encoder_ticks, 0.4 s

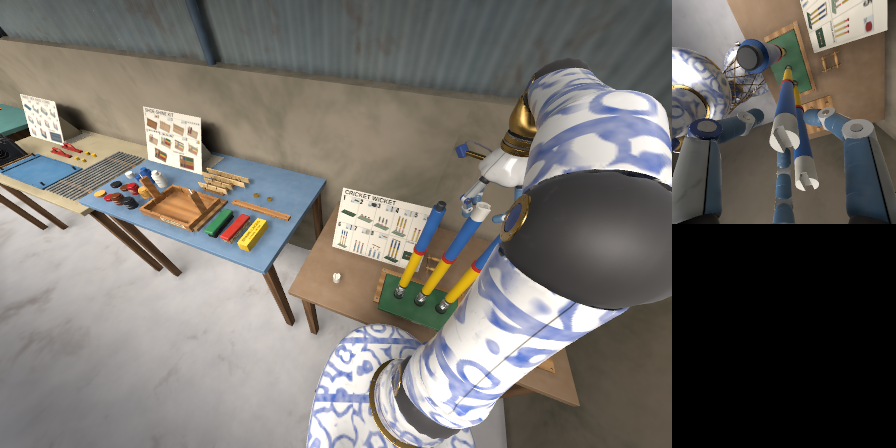R joints 18 6 -10 89 0 89 45, 400 -175 548, -5 1 -100, 30 -95 -2, 54, tips 0 -34 146, 29 17 146, -33 19 146. Torso joints 576. Base. Camera 18 153 918, 66 2 -75, 2 -100 0
2248,2114,1936,3056,2046,3057,2559,54,0,-34,146,29,17,146,-33,19,146,576,0,0,2048

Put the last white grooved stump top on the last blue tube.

2252,2099,1933,3022,2059,3078,2552,56,0,-35,146,31,18,146,-32,18,146,576,0,0,2048
